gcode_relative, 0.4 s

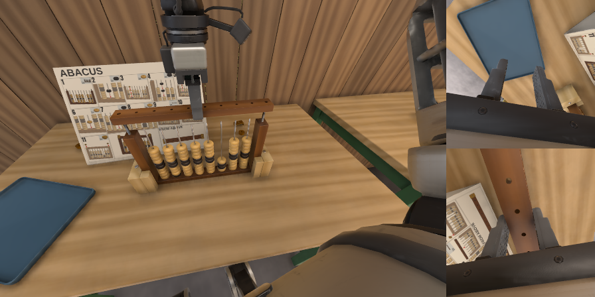R 404 -94 235, 0 0 -100, -97 24 0, 33. L 514 374 252, -1 0 -100, 45 -89 -1, 36. Base. Head -23 44. Camera 116 -32 396, 66 -28 -70, -39 -92 0

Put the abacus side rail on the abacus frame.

T1 G91 G1 X-0.1 Y0.2 Z-8.4 A0.0 B0.0 C0.0 S23.3
